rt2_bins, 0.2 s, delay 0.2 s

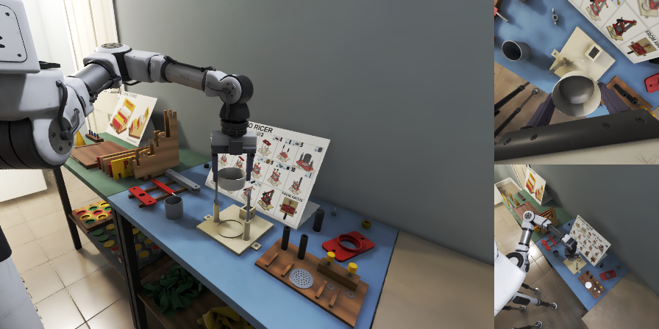R 567 -199 185, -1 1 -100, 60 -80 -1, 78. Base. Camera 66 -458 456, 85 37 -38, 42 -91 6

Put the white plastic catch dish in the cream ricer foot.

0 128 128 98 128 128 128 79 128 128 128
